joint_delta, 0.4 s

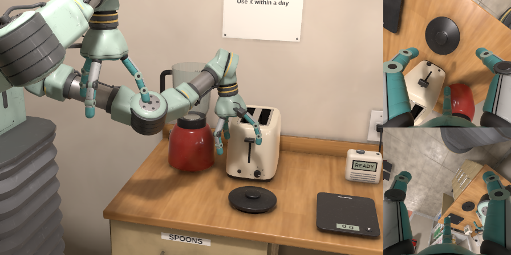R joints 114 12 -76 100 -110 130 137, 383 5 441, 0 0 -100, 0 100 0, 142, tips 0 -82 147, 71 41 147, -71 41 147. L joints 70 -2 58 73 79 135 133, 591 450 193, 17 1 -99, -49 -87 -9, 121, tips 0 69 146, 59 -34 147, -59 -34 146. Torso joints 422. Camera 792 -920 753, -22 91 -35, 97 24 1

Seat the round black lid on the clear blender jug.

L421519477398711334692501t500500501i500500500m500500500
